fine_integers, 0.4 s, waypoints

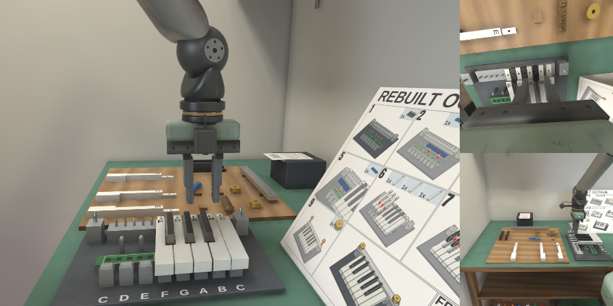R 164 -420 83, 0 -2 -100, -3 -100 2, 31. Base. Camera -345 -347 262, 95 -22 -21, -21 -98 4
16359,-42040,8293,31195,-458,26,3051,0,0,0

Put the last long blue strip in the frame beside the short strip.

32257,-43169,8468,31125,-4363,-805,3051,7,3,0
